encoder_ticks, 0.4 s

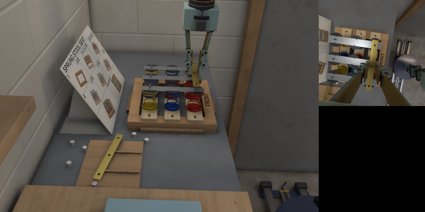R joints 33 31 115 0 34 74, 598 -370 1031, 1 0 -100, -96 30 -1, 23. Torso joints 171. Base. Camera 1049 647 1575, -24 -80 -55, -96 28 2
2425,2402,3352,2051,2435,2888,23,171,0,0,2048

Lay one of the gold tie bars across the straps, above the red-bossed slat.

2426,2403,3352,2053,2433,2886,0,171,0,0,2048
